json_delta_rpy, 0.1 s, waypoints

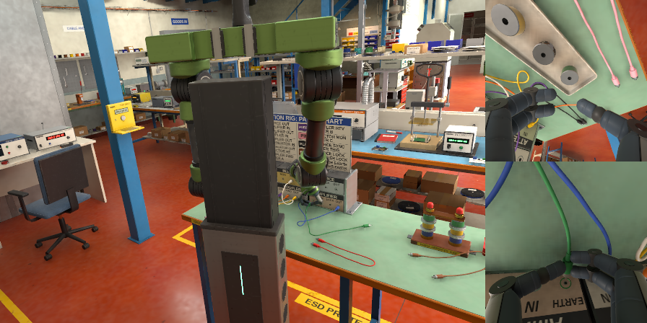R 558 -111 28, 29 6 -95, 15 98 10, 4, tips 0 -9 126, 12 13 130, -12 12 131. L 441 240 111, 25 12 -96, -42 91 0, 27, tips 0 22 129, 12 -21 131, -12 -22 131. Base. Camera -1006 -353 838, 88 33 -33, 32 -94 -9

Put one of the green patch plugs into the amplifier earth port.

{"right": {"position": {"x": 11.7, "y": -2.2, "z": 0.7}, "rotation": {"roll": 0.0, "pitch": 1.4, "yaw": 1.3}, "grip": 0.00, "thumb": {"thumb_x": 0.0, "thumb_y": 12.3, "thumb_z": -7.4}, "index": {"index_x": 0.0, "index_y": -11.1, "index_z": -6.2}, "middle": {"middle_x": 0.0, "middle_y": -13.9, "middle_z": -8.2}}, "left": {"position": {"x": -0.4, "y": -0.3, "z": 0.3}, "thumb": {"thumb_x": 0.0, "thumb_y": -0.2, "thumb_z": -0.1}, "index": {"index_x": 0.0, "index_y": -0.4, "index_z": 0.1}, "middle": {"middle_x": 0.0, "middle_y": 0.0, "middle_z": 0.1}}, "base": {"forward": 0.4, "left": 0.7, "turn_left": 0.0}}
